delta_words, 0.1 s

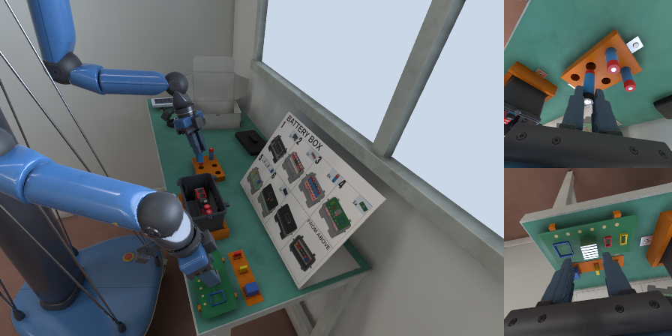R -48 553 349, 35 93 14, -37 0 93, 44. L -138 519 789, 33 93 -19, 51 -1 86, 17. Base. Camera 621, 5 60 80, 100 -8 0

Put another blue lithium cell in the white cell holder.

R right 0 L right 4 up 40 near 20 cw 6 tipleft 1 close 7 B500500500
